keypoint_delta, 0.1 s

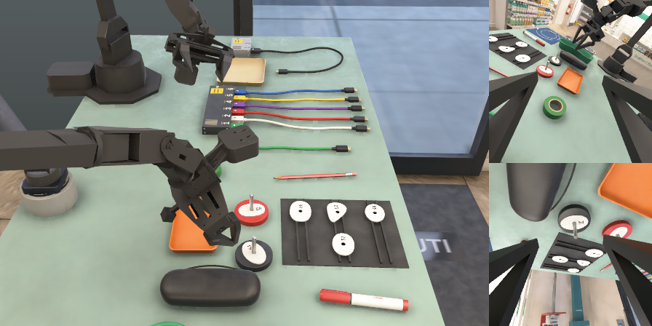R -35 534 541, 40 89 21, -44 -2 90, 66. L -83 471 915, 19 18 -97, -90 -37 -24, 66. Camera 647, 0 61 79, 100 1 0

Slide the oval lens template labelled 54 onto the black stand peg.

R471483480508496505506498504 L500500500500499500500500500
